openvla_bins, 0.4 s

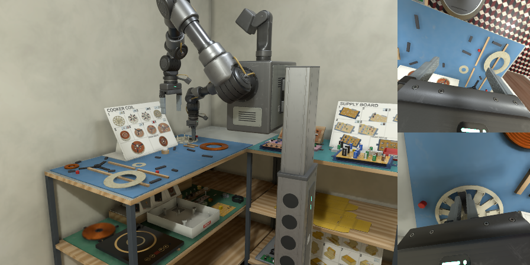R -33 31 2070, 1 98 20, -14 20 -97, 13. L -126 -105 1447, 1 98 20, -51 18 -84, 110. Base. Camera 1312, -1 -98 -20

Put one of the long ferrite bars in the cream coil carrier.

128 129 128 128 128 128 17 128 128 128 128 128 128 255 128 128 128
